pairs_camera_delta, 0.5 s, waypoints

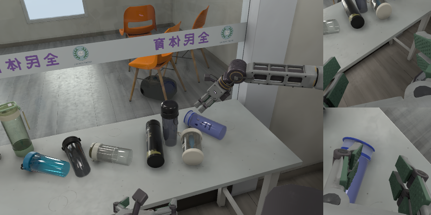R 190 -16 1205, -45 54 71, 61 -39 69, 58. L -28 252 673, 26 0 97, 96 -5 -26, 112. Camera 751, -4 -84 -54

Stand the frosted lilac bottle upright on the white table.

R: position x=+15 y=+34 z=-52 rotation rx=-18.3 ry=+16.7 rz=-19.6 grip=+43 | L: position x=+0 y=+1 z=+0 rotation rx=+0.1 ry=+0.0 rz=+0.0
